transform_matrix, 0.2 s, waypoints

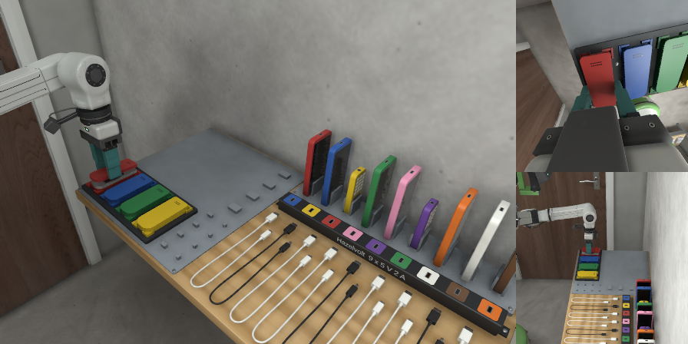R 665 321 41, -5 -9 -100, 0 -100 9, 44. Base. Camera 364 -412 544, 61 54 -58, 67 -74 2
matrix: 0.999 0.003 -0.046 0.665 -0.001 -0.996 -0.087 0.321 -0.046 0.087 -0.995 0.041; gripper: 0.044
base: 0.000 0.000 0.000

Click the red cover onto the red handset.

matrix: 0.999 0.003 -0.045 0.665 -0.001 -0.996 -0.086 0.321 -0.045 0.086 -0.995 0.037; gripper: 0.040
